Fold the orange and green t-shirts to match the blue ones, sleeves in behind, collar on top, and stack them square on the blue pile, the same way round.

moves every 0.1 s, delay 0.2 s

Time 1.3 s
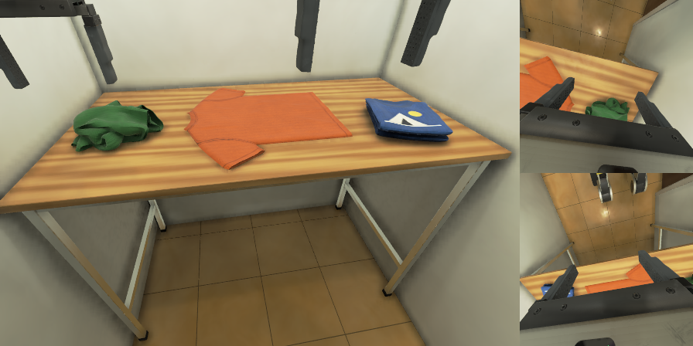C539 R528517317500600500401500483110e588477279 L432529339500600500401500483110e412489271 E490539

hold
E504510
E514535
E526565
E534585
E534583
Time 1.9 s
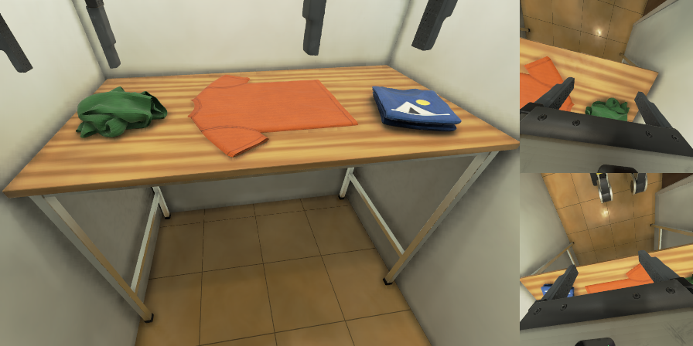C545 R533515316500600500401500488110e590475276 L437527343500600500401500488110e414487277 E493545

E524560
hold
hold
hold
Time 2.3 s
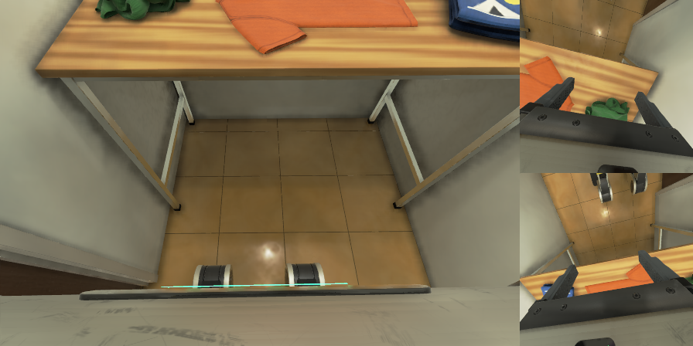C562 R542510317500600500400500500110e595469269 L451521354500600500400500499110e420482291 E500562

hold
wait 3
R500497500 L500497500
R500492500e500492500 L500492500e500492500
R500485500e500484500 L500485500e499484500
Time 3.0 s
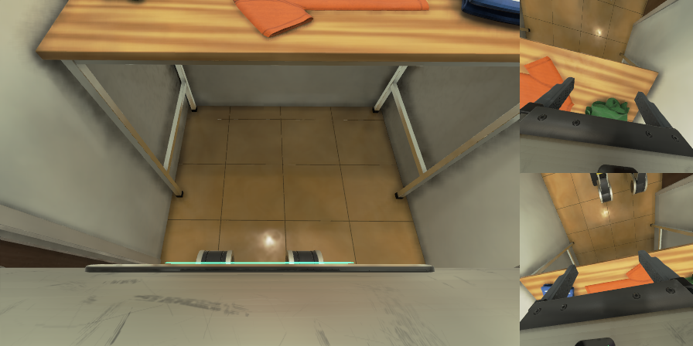C563 R543509317500600500400500500110e595469269 L452521355500600500400500500110e420481292 E500563

R500480500e500479500 L500480500e500479500
R500476500e499479500 L500476500e501478500
R500474500e499478500 L500474500e502478500
R500476500e499479500 L500476500e501479500
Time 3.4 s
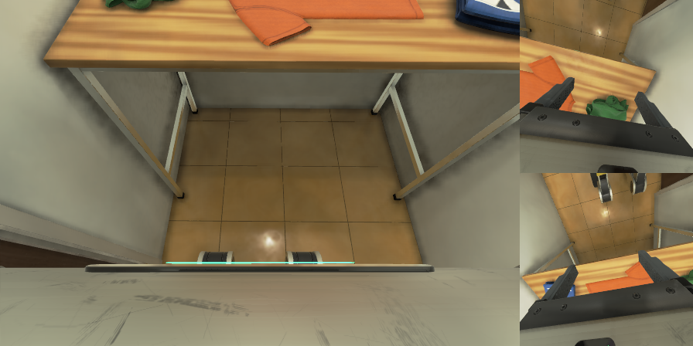C563 R543509317500600500400500500110e595468269 L452521355500600500400500500110e421480292 E500563

R500479500e500480500 L500479500e500480500
R500480500e500480500 L500480500e500480500
R500482500e500480500 L500482500e499480500
R500482500e500480500 L500482500e499480500
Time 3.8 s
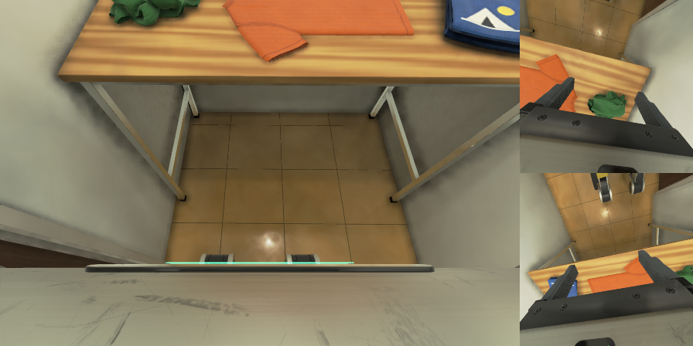C563 R543507317500600500400500500110e595468269 L452519355500600500400500500110e421480292 E500563

R500479500e500480500 L500479500e500479500
R500479500e500480500 L500479500e500479500
R500480500e500480500 L500480500e500480500
R500481500e500480500 L500481500e500480500
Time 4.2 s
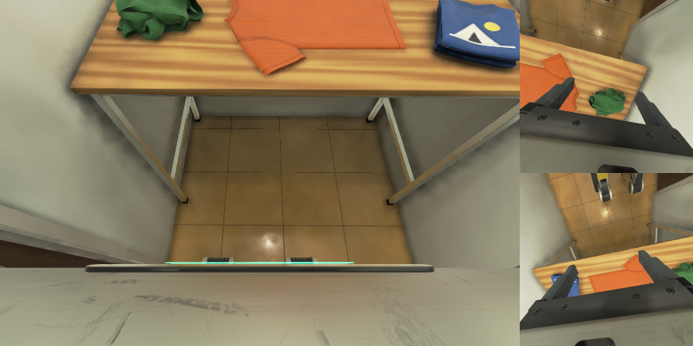C563 R543507317500600500400500500110e595468269 L452519355500600500400500500110e421480292 E500563

R500481500e500480500 L500481500e500480500
R500482500e501480500 L500482500e499480500
R500487500e502481500 L500487500e497482500
R500494500e502489500 L500494500e498490500
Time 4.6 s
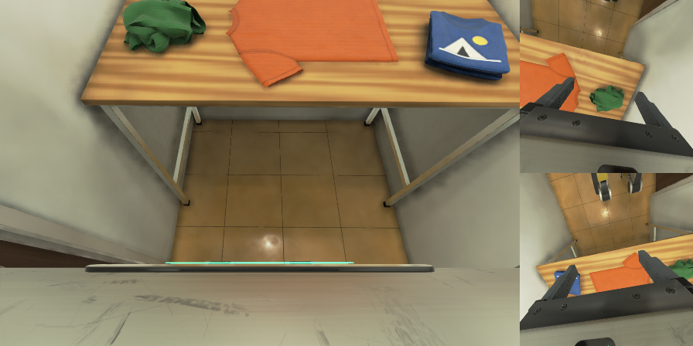C563 R543508317500600500400500500110e595468269 L452520355500600500400500500110e421480292 E500563

hold
hold
hold
L500498500
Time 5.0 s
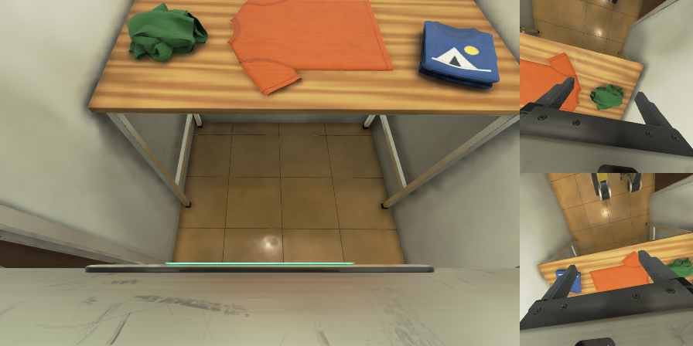C563 R543510317500600500400500500110e595469269 L452522355500600500400500500110e420481292 E500563

hold
B501500496
B505500488
B509500477
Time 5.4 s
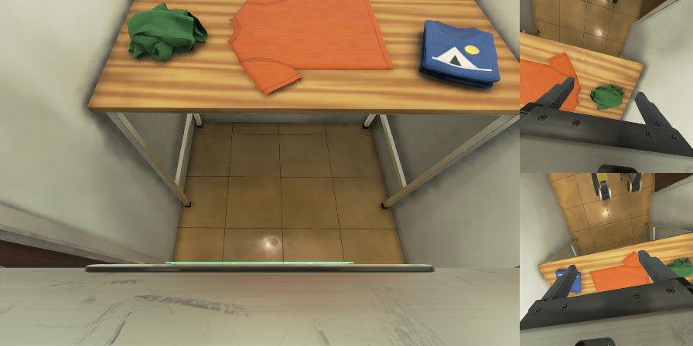C563 R543509317500600500400500500110e596469269 L452521355500600500400500500110e421481292 E500563

R501500501 L501501501 B513500466
B517499456
L501500500 B521499447
L502500501 B524499439
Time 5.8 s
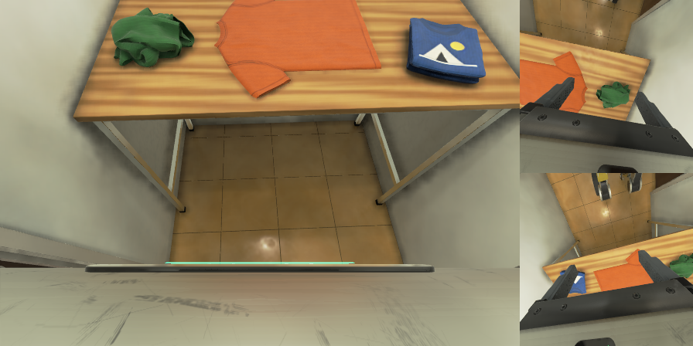C563 R543509317500600500400500500110e596469268 L452521355500600500400500500110e422481294 E500563

R501500501 B526498432
R501500500 B528498427
B529498423
B530498421
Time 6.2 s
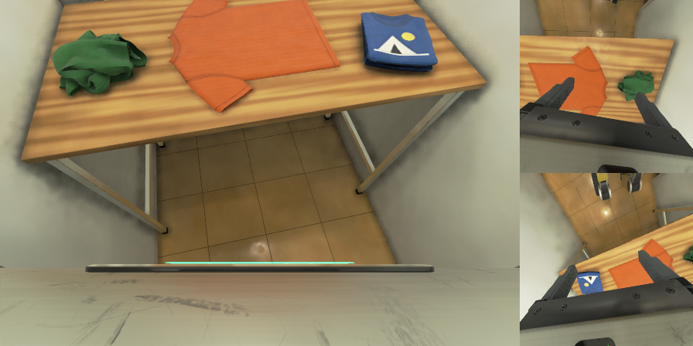C563 R543509317500600500400500500110e597469268 L452521355500600500400500500110e423481296 E500563

B530498421
B530498422
B529498425
B527498429
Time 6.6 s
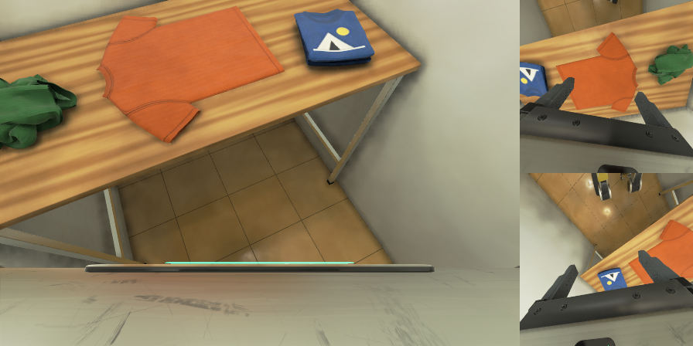C563 R543509317500600500400500500110e597469268 L452521355500600500400500500110e423481296 E500563

B524498435
B522498442
B519499451
B515500460
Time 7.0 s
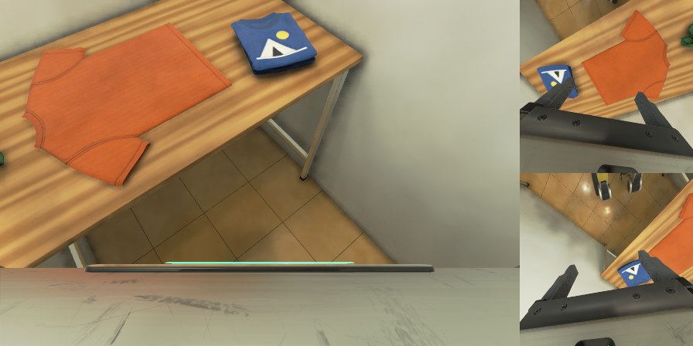C563 R543509317500600500400500500110e597469268 L452521355500600500400500500110e422481294 E500563

B511500470
R499499499 L499499499 B507500481
B504500492
R498500500 L498500499 B503500503
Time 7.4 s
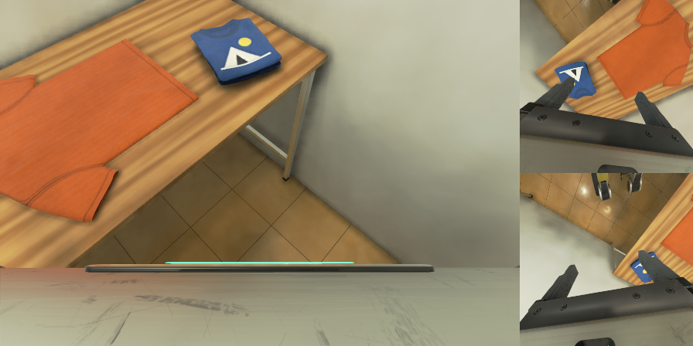C563 R543509317500600500400500500110e596469269 L452521355500600500400500500110e421481292 E500563

B505500514
B509500525
L499500501 B514500535
B518501545
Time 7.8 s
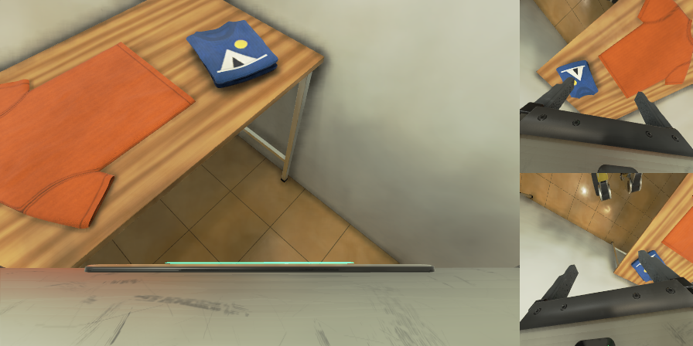C563 R543509317500600500400500500110e595469271 L452521355500600500400500500110e419481291 E500563

B521501553
R499500501 L498500500 B524501561
B526502567
B528502573
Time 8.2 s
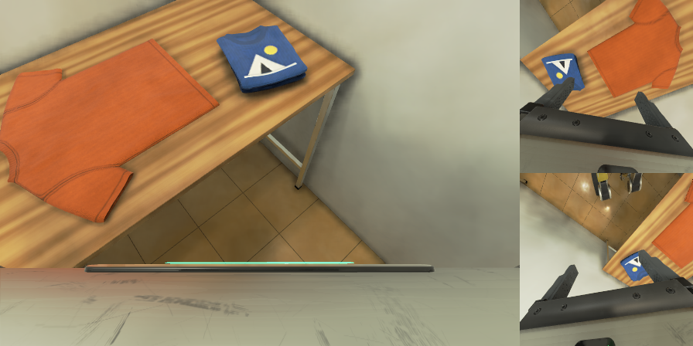C563 R543509317500600500400500500110e594469273 L452521355500600500400500500110e418481291 E500563

B529502576
R499500500 B530502579
B531502579
B531502579
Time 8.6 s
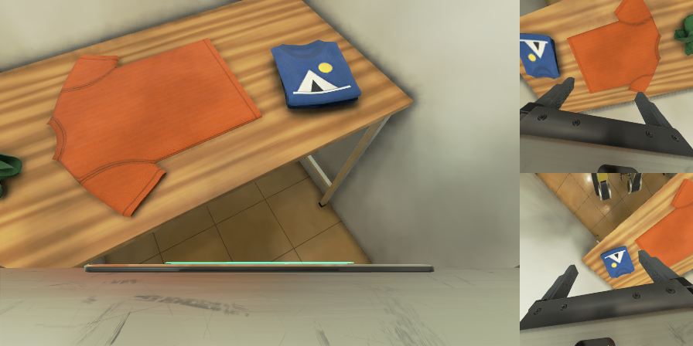C563 R543509317500600500400500500110e594469274 L451521355500600500400500500110e418481290 E500563

B530502577
B528502573
B526502567
B524502561
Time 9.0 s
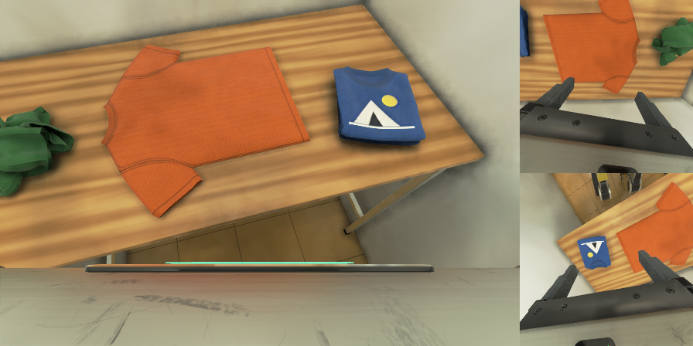C563 R543509317500600500400500500110e594469273 L451521355500600500400500500110e418481290 E500563

B521501554
B517501546
R501499499 L501500499 B514501536
B510500526
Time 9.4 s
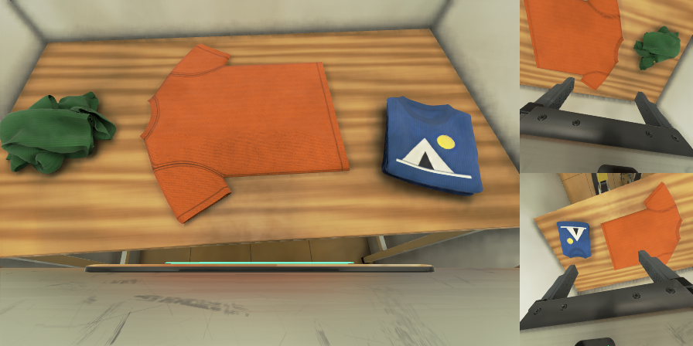C563 R543509317500600500400500500110e594469271 L451521355500600500400500500110e419481291 E500563

R501500499 L501500500 B506500515
L502499500
hold
hold
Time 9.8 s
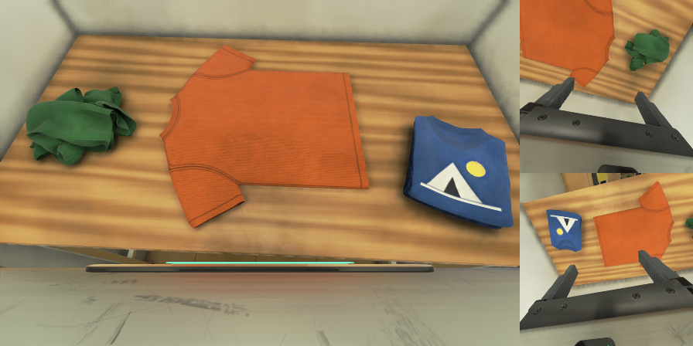C563 R543509317500600500400500500110e595469269 L452521355500600500400500500110e420481291 E500563

hold
hold
R502503498500503500497 L503501493500496500500
R503506495500506500494 L506502485500492500494
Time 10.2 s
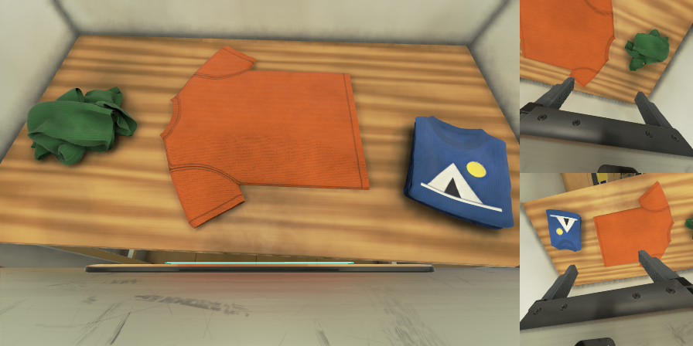C563 R543509317500600500400500500110e595469269 L452521355500600500400500500110e420481292 E500563

R504507494500508500500 L508502480500490500500
R504508494500509500496 L508503479500489500496
R505510494500510500500 L508505478500488500500
R505512493500510500496e512509500 L509506476500488500496
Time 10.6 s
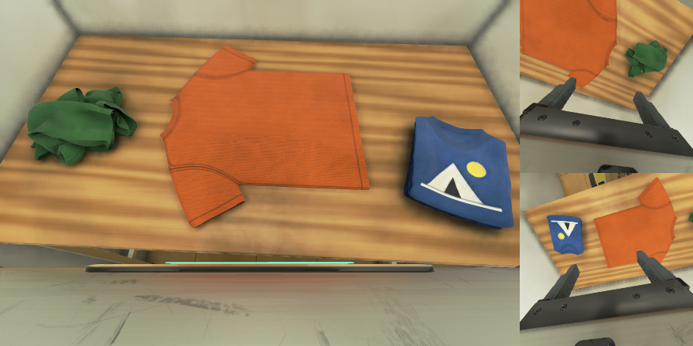C563 R544512314500600500401500511100e598470267 L455522347500600500401500486100e416479287 E500563

R505513492500511500500e513510501 L510507475500486500500
R506515492500512500495e512509499 L511509475499485500495
R505517492500512500500e511508497 L511511474499485499500
R505518493500512500495e511510498 L511513474500484499495
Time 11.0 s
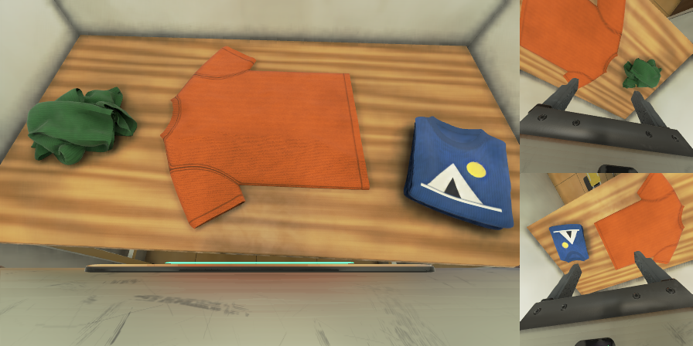C563 R547518311500600500404500528091e603473267 L459526336499600500406499466091e412477282 E500563

R506520493500513500500e511510498 L510515474500483500500e496493487
R506521492499514500495e512512500 L511516473500483500495
R506523492499514500500e513514502 L511518473500482500500
R505524493500514500494e513516502 L510520474499482500495e493503498
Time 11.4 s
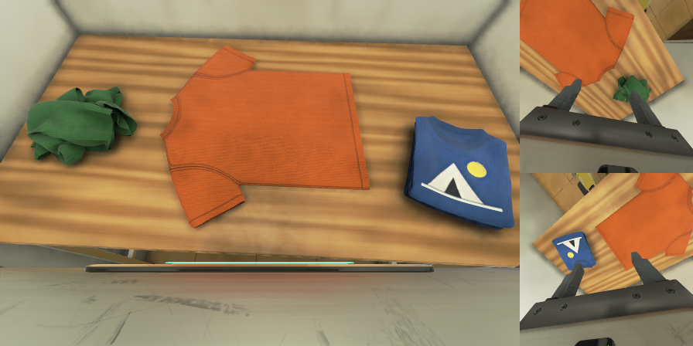C563 R549527308500600500411500546081e608478266 L464532325500600500417500444081e410474277 E500563

R504526493500515500500 L510521475499482500500e494505500
R504527494500515500495 L510523476500481499494
R505528494500515500500 L510524476500480500500
R505529494500515500494 L510526477500481500495e500502504
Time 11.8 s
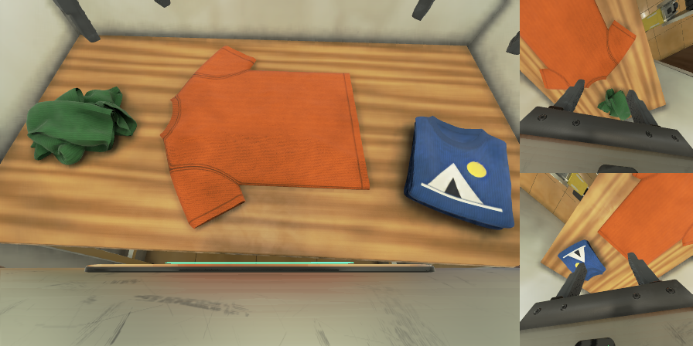C563 R551538305500600500423500564070e612483266 L468541314500600500436500424070e408474276 E500563

R504531495500515500500e508514503 L510527478500481500500e501504506
R503531495500515500495e508517506 L509528479500481499494e506499505
R503531496500515500500e506514505 L508528481500481500500e511495504
R503532496500515500495e505513505 L508528482499481500495
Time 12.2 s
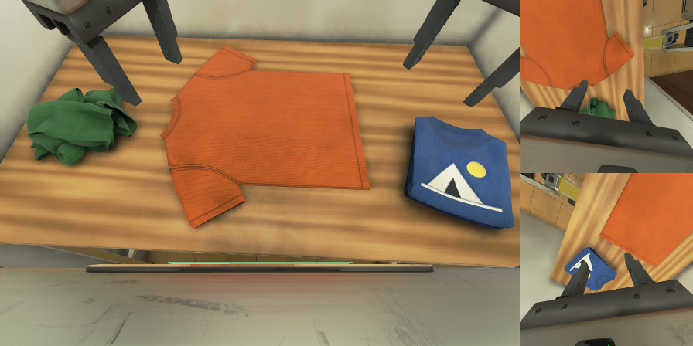C563 R553551302500600500440500580059e616489267 L472553304500600500460500408059e410474277 E500563

R502532497500514500500e505516507 L507530483499481499500e510503511
R502532498500514500495e505520509 L506530484500481499495e510505514
R501532498500514500500e504517509 L506529485500482500500
R501531498501514500495e502516508 L506528486500482500495
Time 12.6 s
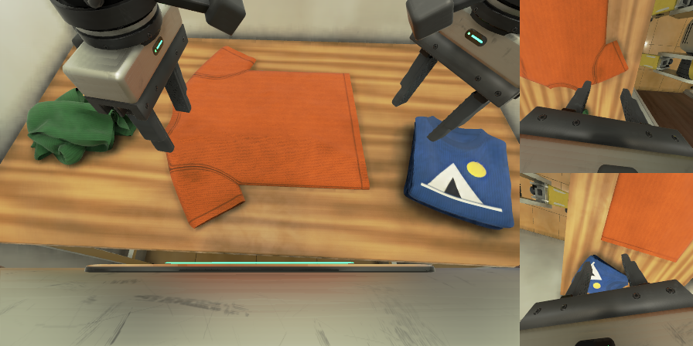C563 R554565301500600500459501591049e618496271 L475566297500600500487500401049e415474281 E500563

R501530499501513500500e502517508 L506528488500483500500
R500530500500513500500e503520509 L505528489500483500500
R500530501500512500500e500519510 L504528491500484500500e520508517
R500531500500510500495e500519509 L503530491500485500495e512520523
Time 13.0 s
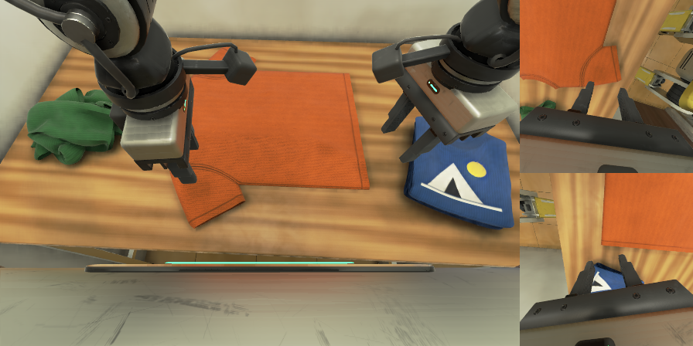C563 R554579301500600500478500598044e618504275 L478578291500600500513500401044e426473287 E500563

R500531500500509500500e500520509 L503531493500486500500e508527526
R500531500500509500500e500523508 L503531494500486500500e506532526
R500529500500508500500e499520507 L503530495500487499500e502537524
R500527500500507500497 L502529496500488499497e496541522
